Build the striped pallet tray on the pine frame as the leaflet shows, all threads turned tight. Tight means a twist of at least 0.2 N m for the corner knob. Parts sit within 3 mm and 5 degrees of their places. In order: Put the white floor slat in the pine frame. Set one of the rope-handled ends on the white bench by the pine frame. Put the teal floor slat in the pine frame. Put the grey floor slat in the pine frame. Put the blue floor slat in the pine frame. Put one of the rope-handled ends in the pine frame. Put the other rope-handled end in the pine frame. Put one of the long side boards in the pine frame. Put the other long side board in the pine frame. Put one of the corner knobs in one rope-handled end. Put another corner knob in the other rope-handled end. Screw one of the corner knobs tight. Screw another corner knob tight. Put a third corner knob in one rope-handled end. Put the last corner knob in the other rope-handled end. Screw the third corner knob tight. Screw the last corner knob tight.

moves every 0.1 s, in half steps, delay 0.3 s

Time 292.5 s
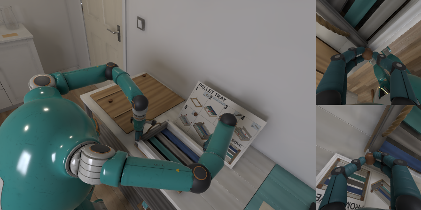C540 R589692388500600500404500530015t500485644i512518646m488518646e547641327 L496693408500600500484500401016t500517645i512484646m488484646e452636469

L500500500499534501500
L500500500499530501500
L499500499500526500500
L499500499500520500500
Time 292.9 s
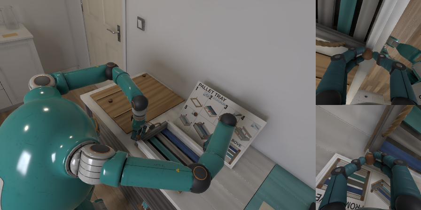C540 R589692388500600500404500530015t500485644i512518646m488518646e547641327 L495693408500600500447500415016t500517645i512484646m488484646e452636469

L500500500500512500500
hold
hold
L500500500500528500500
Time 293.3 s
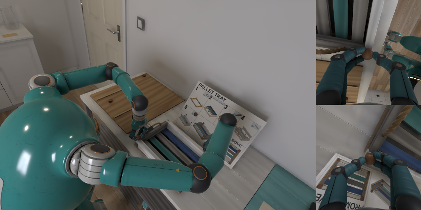C540 R589692388500600500404500530015t500485644i512518646m488518646e547641327 L495693408500600500435500424016t500517645i512484646m488483646e452636469

L497500500499556499500
L497500500499566499500
L497500500499566501500
L497500500500562503500
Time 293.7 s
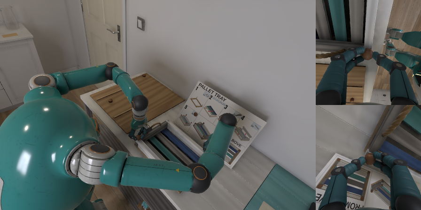C540 R589692388500600500404500530015t500485644i512518646m488518646e547641327 L495693408500600500424500435016t500517645i512484646m488483646e452636469

L497500500500558500500
L497500500500550500500
L497500500500542500500
L497500500500536500500i500520491
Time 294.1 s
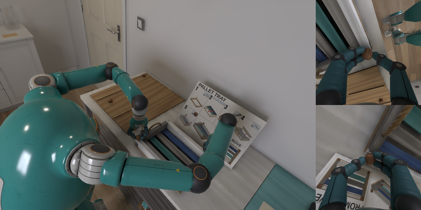C540 R589692388500600500404500530015t500485644i512518646m488518646e547641327 L495693408500600500403500477016t500516645i512484646m488483646e452636470

L497500500499530501500
L497500500499526501500
L497500500500522500500
L497500500501512501500
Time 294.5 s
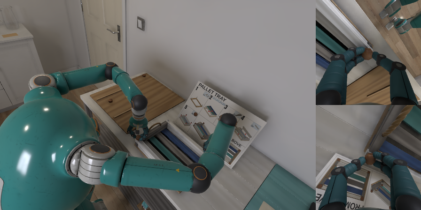C540 R589692388500600500404500530015t500485644i512518646m488518646e547641327 L495693408501600500400501508016t500516645i512484646m488483646e452636470

hold
hold
L497500500500524500500
L497500500500546500500
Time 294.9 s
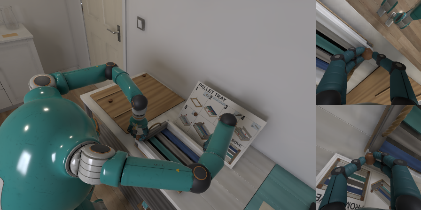C540 R589692388500600500404500530015t500485644i512518646m488518646e547641327 L495693408500600500402500520016t500516645i512483646m488483646e452636470

R500500500501502499500 L497500500500548500500
L497500500499542501500
L497500500499536501500
L497500500501532501500
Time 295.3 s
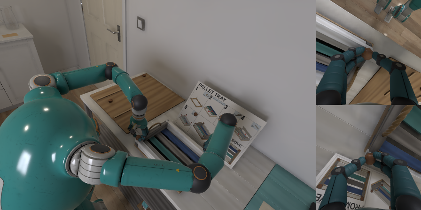C540 R589692388500600500405500530015t500485644i512518646m488518646e547641327 L495693409501600500409501540015t500516645i512484646m488483646e452636470

L497500500501528501500
L497500500500522500500
L496500501500512500500
hold
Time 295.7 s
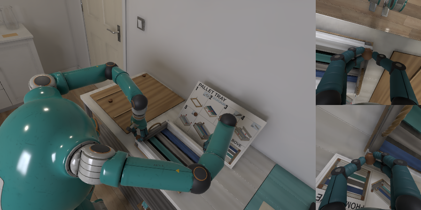C540 R589692388500600500405500531015t500485644i512518646m488518646e547641327 L495693409501600500422500563015t500516645i512483646m488483646e451636470

Lt500476488i500522490m500520491
hold
L500500500500500500500
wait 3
R500500500500492500500t500520490i500482493m500485495 L497500500500494500500t500480491i500519492m500517493
R500500500500486500500t500509496i500492497m500494498 L496500499500488503500t500491497i500508498m500507498
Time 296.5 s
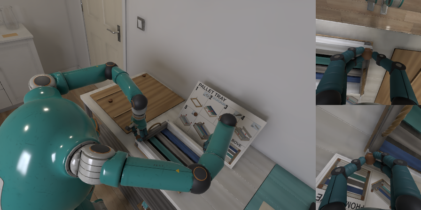C540 R589692388500600500405500530015t500485644i512518646m488518646e547641327 L495693409501600500427501568015t500516645i512483646m488483646e451636471

R500500500499488499500t500499500i500501500m500501500 L497500500500490503500t500501500i500499500m500499500
R500500500499492499500t500498500i500502500m500502500 L497498500500494500500t500502500i500498500m500499500
R500498500t500497500i500502500m500503500 L497482503t500503500i500497500m500498500
R499496499t500496500i500503500m500504500 L497464508501500496500t500504500i500497500m500497500
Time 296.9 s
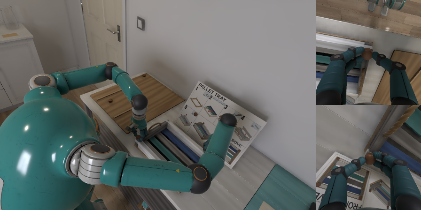C540 R589692388500600501403500525017t500485645i512519646m488519646e547641327 L495693409500600500423500564017t500516645i512483647m488482646e451636470

R499492499t500490500i500508500m500509500 L494452523502498487500t500509500i500492499m500492499
R500492500i500506500 L493448538500492480500t500509500i500493500m500493500
R500490503500502500500i500504500m500503500 L491452551502488476500i500495500
R499490501 L488460556502486473500
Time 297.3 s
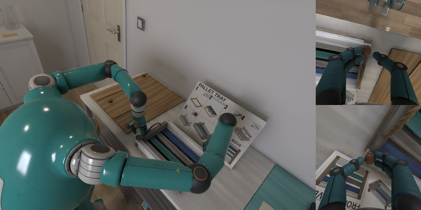C540 R589691388501600500402501522024t500481645i512522647m488522646e547641327 L494687410503600500422502562024t500520645i512479647m488479647e451634471

R500490500500502500500t500498501 L485466559499482473500
R500488500 L482470562499480476500
R500488500500502500500 L480472568499478479500
R500486500500504500500 L475472569499474482500
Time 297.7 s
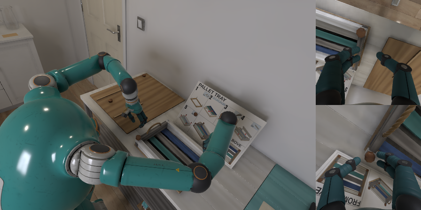C540 R589689388501600500403501523037t500473645i512527647m488527646e547640327 L493677422522597502418518555037t500528645i512473647m488473647e440628482

R500486500 L471474573497470489500
R500486500500502500500 L467476575496468493500
R500486500 L460480576497468497500
R500486500500502500500 L455482575497468500500
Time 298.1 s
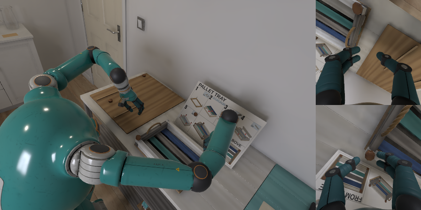C540 R589686388501600500403501525038t500472646i512527647m488527646e547639327 L488671437537593506413532538038t500528645i512473647m488473647e424627493

R500488500500504500500 L451484573497468500500
R500488500 L447484572497468500500
R500488500 L444486569499468501500
R500488500500502500500 L440490567499468501500e417480501
